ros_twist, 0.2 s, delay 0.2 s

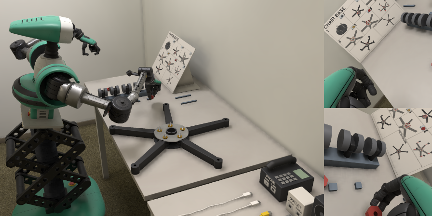R 582 -15 58, 1 2 -100, 65 76 2, 22, tips 15 28 124, 24 65 126, 7 65 125, -10 43 56, -22 42 51. L 356 462 182, 1 1 -100, -97 26 -1, 21, tips 17 -22 107, 17 -72 108, 7 -44 75, -9 -40 66, -22 -39 60. Base. Camera -22 -1784 954, 31 83 -46, 93 -37 -3

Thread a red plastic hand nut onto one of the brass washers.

right_twist: {linear: {x: -0.002, y: -0.003, z: 0.039}, angular: {x: 0.00, y: 0.00, z: 0.00}}
right_gripper: {position: 0.007}
right_thumb: {thumb_x: 0.000, thumb_y: 0.000, thumb_z: 0.000}
right_index: {index_x: 0.000, index_y: 0.000, index_z: 0.000}
right_middle: {middle_x: 0.000, middle_y: 0.000, middle_z: 0.000}
right_ring: {ring_x: 0.000, ring_y: 0.000, ring_z: 0.000}
right_little: {little_x: 0.000, little_y: 0.000, little_z: 0.000}
left_twist: {linear: {x: 0.000, y: 0.000, z: 0.000}, angular: {x: 0.00, y: 0.00, z: 0.00}}
left_gripper: {position: 0.021}
left_thumb: {thumb_x: 0.000, thumb_y: 0.000, thumb_z: 0.000}
left_index: {index_x: 0.000, index_y: 0.000, index_z: 0.000}
left_middle: {middle_x: 0.000, middle_y: 0.000, middle_z: 0.000}
left_ring: {ring_x: 0.000, ring_y: 0.000, ring_z: 0.000}
left_little: {little_x: 0.000, little_y: 0.000, little_z: 0.000}
cmd_vel: {linear: {x: 0.000, y: 0.000}, angular: {z: 0.00}}
